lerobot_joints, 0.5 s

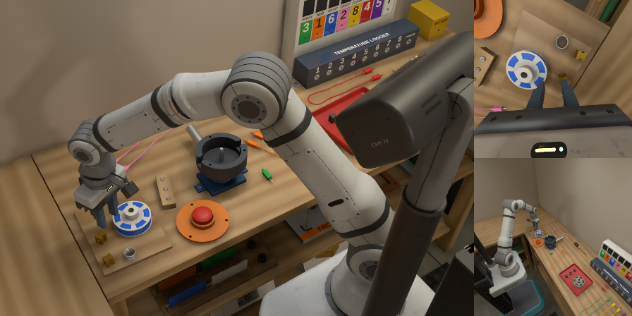R joints -42 34 94 0 52 14, 481 382 928, 0 -1 -100, -47 88 -1, 30. Torso joints 469. Base. Camera -334 593 1920, 59 -39 -71, -54 -84 2
{"j1.pos": -42.3, "j2.pos": 33.8, "j3.pos": 94.4, "j4.pos": -0.4, "j5.pos": 51.8, "j6.pos": 14.3, "grip.pos": 27, "t1.pos": 469.4, "forward.pos": 0.0, "left.pos": 0.0, "turn_left.pos": 0.0}

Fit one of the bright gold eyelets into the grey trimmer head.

{"j1.pos": -44.0, "j2.pos": 37.3, "j3.pos": 91.8, "j4.pos": 0.1, "j5.pos": 50.5, "j6.pos": 14.4, "grip.pos": 27, "t1.pos": 469.4, "forward.pos": 0.1, "left.pos": 0.0, "turn_left.pos": 0.0}
